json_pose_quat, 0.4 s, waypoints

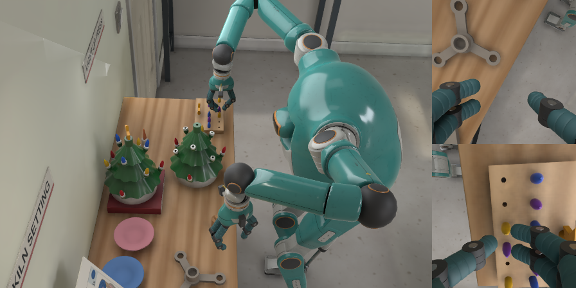R 363 -228 70, -1 0 -100, 100 1 -1, 13, tips 0 -15 145, 12 15 146, -12 15 146. L 328 452 200, 0 0 -100, -91 -42 0, 48, tips 0 33 146, 12 -32 147, -12 -32 147. Base. Camera 402 1207 1282, -2 -71 -70, -100 -2 4
{"right": {"position": [0.363, -0.228, 0.070], "rotation": [0.001, -0.703, -0.711, 0.003], "gripper": 0.013, "thumb": [0.000, -0.015, 0.145], "index": [0.012, 0.015, 0.146], "middle": [-0.012, 0.015, 0.146]}, "left": {"position": [0.328, 0.452, 0.200], "rotation": [0.000, 0.842, -0.540, 0.000], "gripper": 0.048, "thumb": [0.000, 0.033, 0.146], "index": [0.012, -0.032, 0.147], "middle": [-0.012, -0.032, 0.147]}, "base": [0.000, 0.000, 0.000]}

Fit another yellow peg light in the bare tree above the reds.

{"right": {"position": [0.361, -0.228, 0.039], "gripper": 0.012}}
